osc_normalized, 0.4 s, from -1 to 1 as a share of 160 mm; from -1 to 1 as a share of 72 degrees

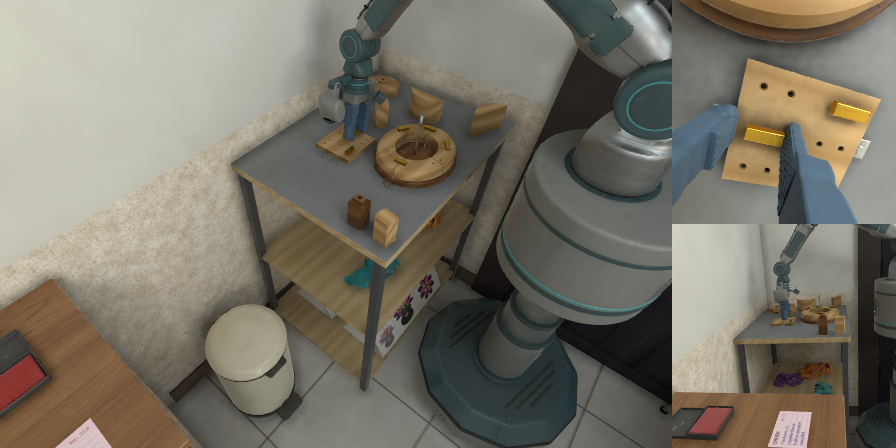R 605 203 27, -3 11 -99, -23 97 12, 42. Base. Camera -133 792 705, 54 -39 -75, -59 -81 0

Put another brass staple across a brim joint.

[0.000, 0.000, 0.000, 0.000, 0.000, 0.000, 0.48, 0.000, 0.000, 0.000]
